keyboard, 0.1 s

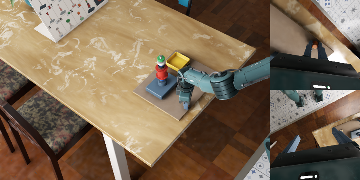R 508 1209 1312, 0 100 0, -79 0 -61, 110. L 93 1550 1145, 0 100 -2, -27 -1 -96, 19. Camera 1573, -7 78 63, 100 9 0

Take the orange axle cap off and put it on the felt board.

L> x19
